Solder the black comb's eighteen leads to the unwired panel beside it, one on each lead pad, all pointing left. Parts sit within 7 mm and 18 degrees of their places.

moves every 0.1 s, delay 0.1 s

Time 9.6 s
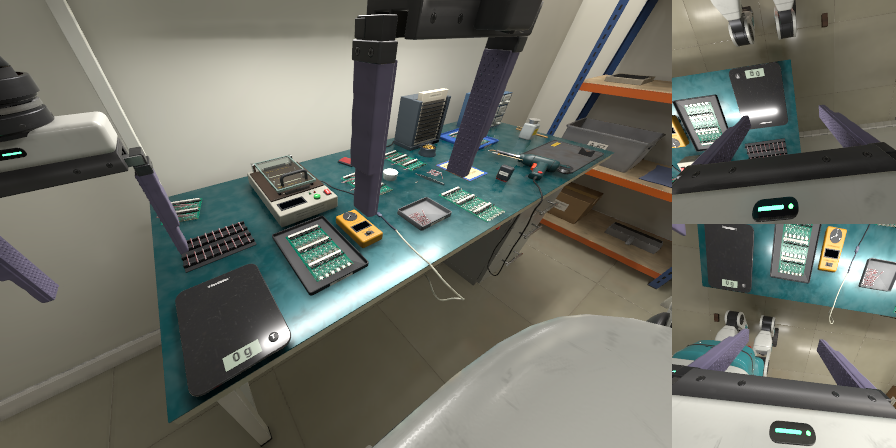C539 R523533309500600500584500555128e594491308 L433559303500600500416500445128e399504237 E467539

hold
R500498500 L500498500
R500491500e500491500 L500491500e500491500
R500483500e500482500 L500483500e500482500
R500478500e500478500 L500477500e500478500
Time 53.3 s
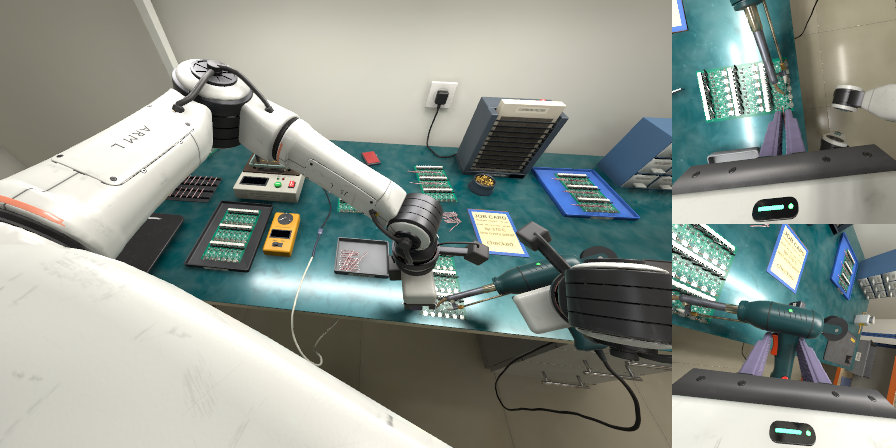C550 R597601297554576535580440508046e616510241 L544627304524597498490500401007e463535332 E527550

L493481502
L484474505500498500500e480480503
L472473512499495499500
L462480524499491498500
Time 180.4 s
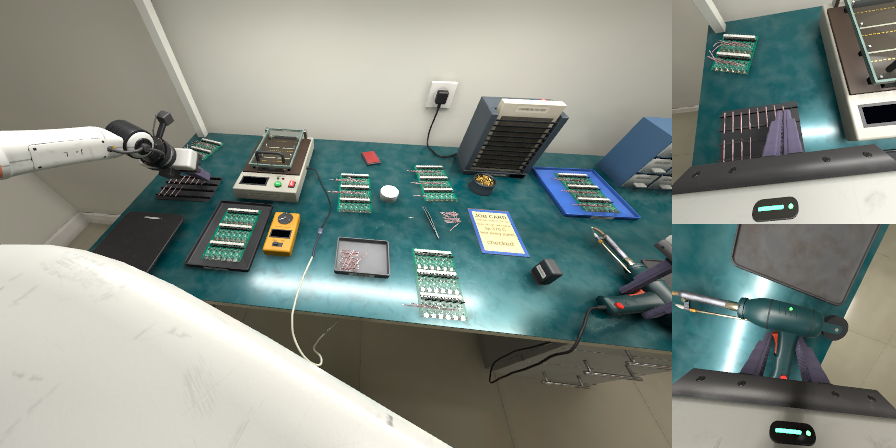C550 R664627305509600500509500400044e619543243 L399621403504582557600501492001e380537297 E527550

R500482500
R501470500e505481496
R500461500
R500457501
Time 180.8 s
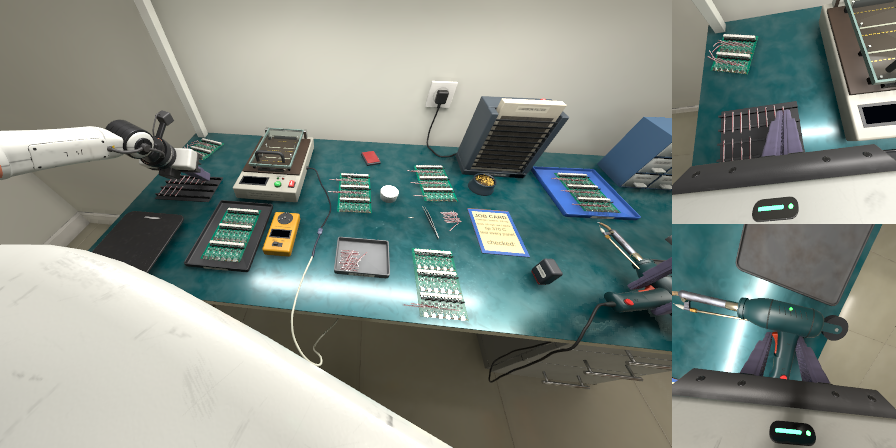C550 R664620305509600500510499400044e620539241 L399621403504582557600501492001e380537297 E527550

R500459500
R500466500
R499474500
R499485500
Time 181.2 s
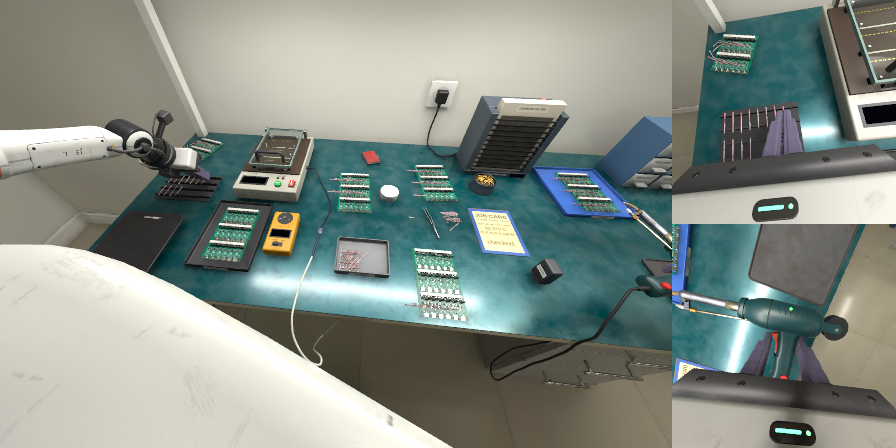C550 R664603305509600501509500400044e621530239 L399621403504582557600501492001e380537297 E527550

R500495500
hold
hold
hold
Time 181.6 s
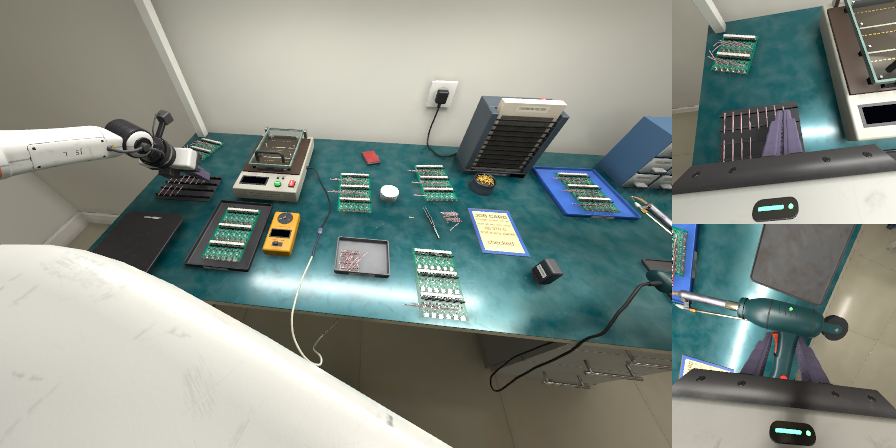C550 R664599305508600500509500400044e621529239 L399621403504582557600501492001e380537297 E527550

hold
hold
hold
R500490500499496498500 L500491500500501499497
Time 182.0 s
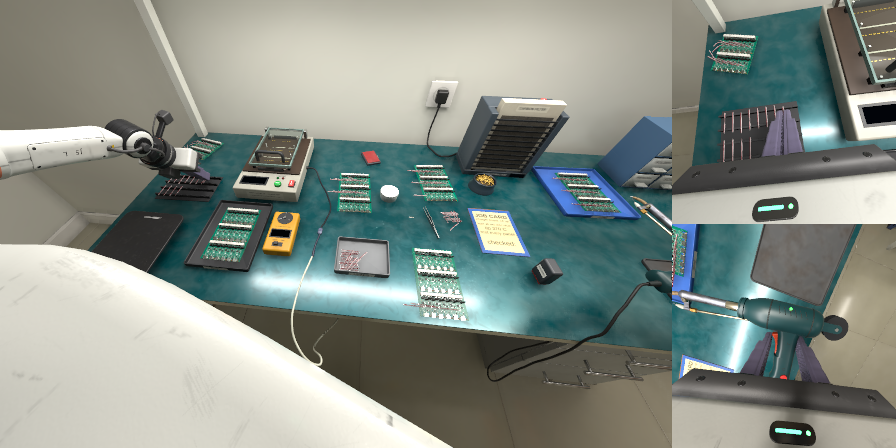C550 R664599305509600500509500400044e621529239 L399621403504582557600501492001e380537297 E527550

R499480500499492496500 L503481498
R490477500498488494500 L515479490499505500500
R481481500497485493500 L530482481497510501504
R474487502497484493500 L543488476497513501500
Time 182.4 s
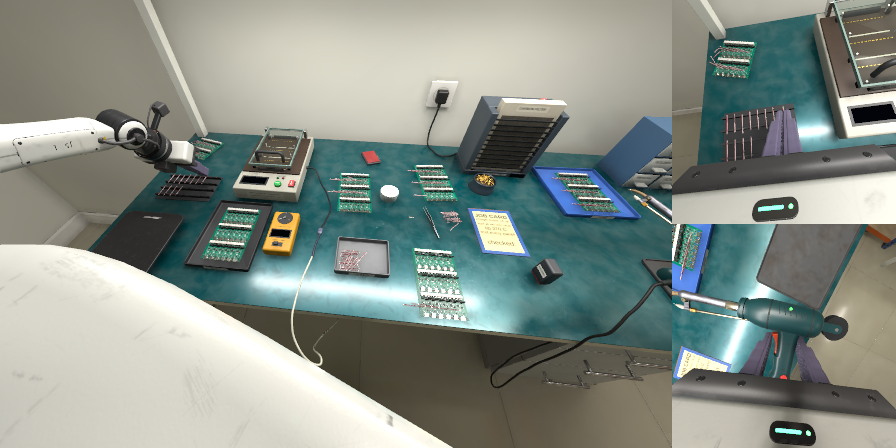C550 R662593305514599500521497402044e622525236 L402615401507582556599500489001e378536294 E527550

R472492502497483493500 L549494472496514500500
R472496502497483493500 L549499471496515501500
R473498501497484494500 L547500471496515501500
R474499502497484494500 L546501472496515501500
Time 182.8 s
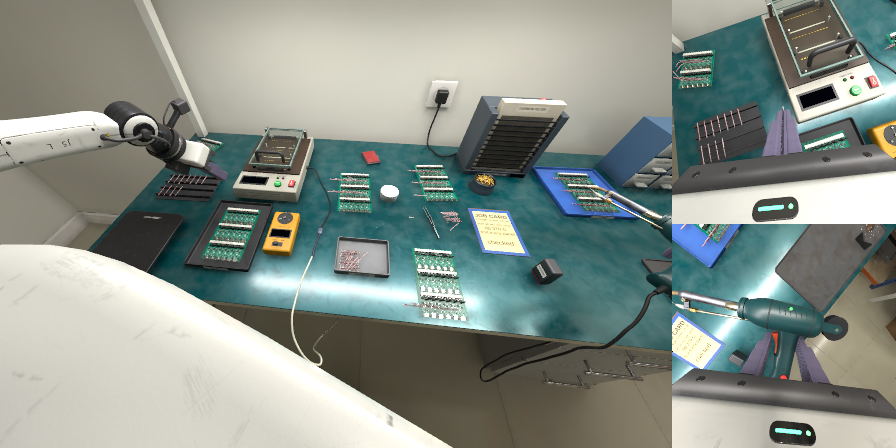C550 R650589306526597501544489411044e624520231 L422611390516585550595501468001e377535292 E527550

R474498502497484493500 L545501473497516501500
R474499502497484493500 L543501473497516501500
R474499502497483493500 L542501474496515501500
R475498502497483493500e498492501 L542500475496515501500
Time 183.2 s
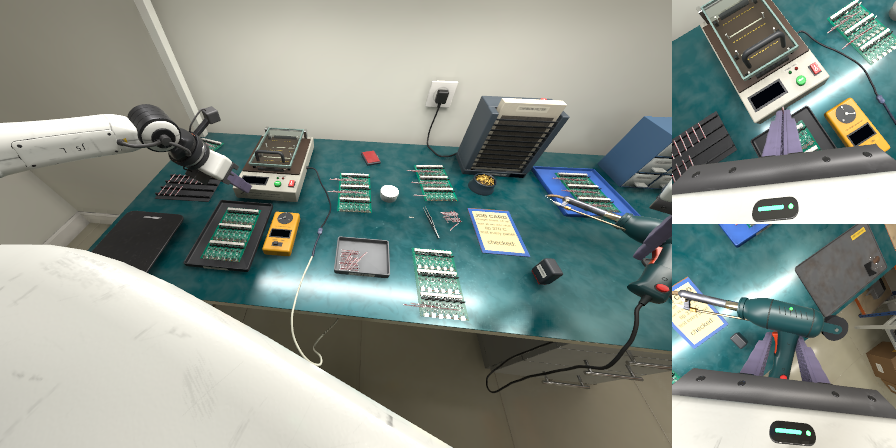C550 R639589307536593504563479425044e624519230 L442612377525588541585501447001e378536294 E527550

R475498503497484493500 L541501475497515502500
R474498503497484493500 L540500475498515502500
R474499503497484493500e498497503 L540501475497515502500e513499518
R474498503497484493500e495494507 L540500474497515502500
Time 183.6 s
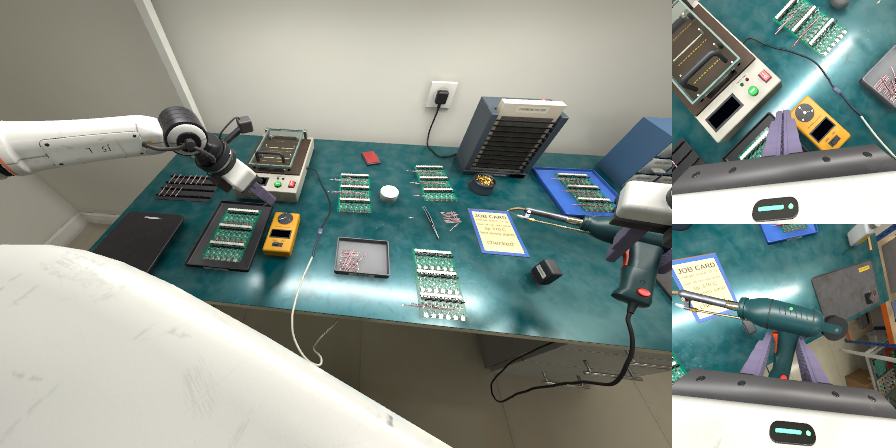C550 R628589308544589511577468444044e623516231 L460612366530590531571501429001e382537300 E527550

R474499503497484493500 L539499475498515502500
R473498503497484493500 L539501474497515503500
R473498503497484493500 L540501475498515503500
R472499503497483493500 L540501474498515502500
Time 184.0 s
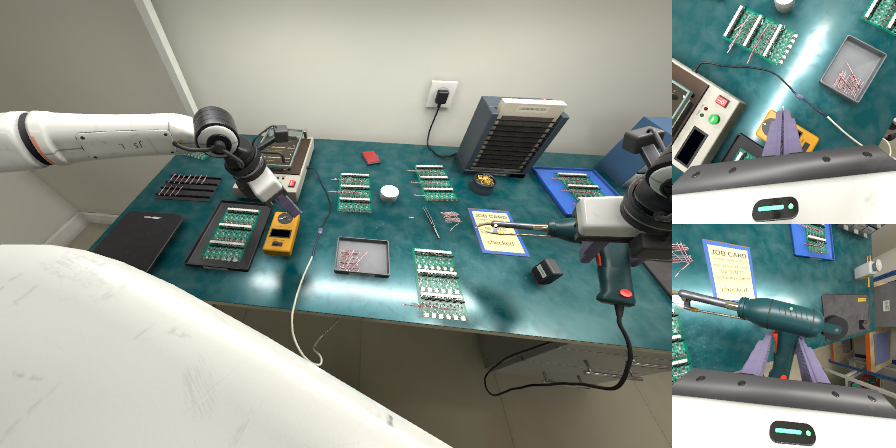C550 R616588309550584519584457466044e621514235 L478612355532593520553500415001e390537310 E527550

R471500503497483493500 L540500474498515502500
R470503503497484493500 L541500474499515503500e534498525
R470508503497484493500 L541500474499515503500e537497524
R476517503497485493500 L542500473499515503500e541497523
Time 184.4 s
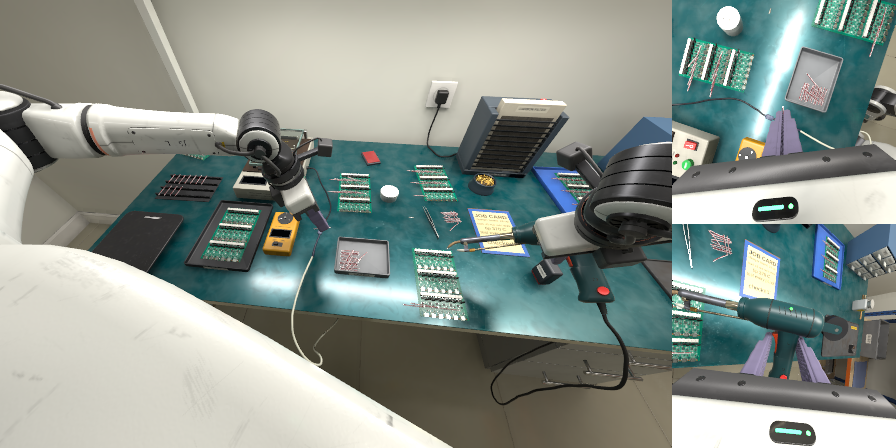C550 R603589311554580528584447490044e617512240 L496613344531594510531500405001e403537320 E527550

R483523502498486494500 L543500472499515503500
R491523501499492497500 L545501472499515503500
R497519500 L547501471499515503500
R500511500 L550504470500515503500
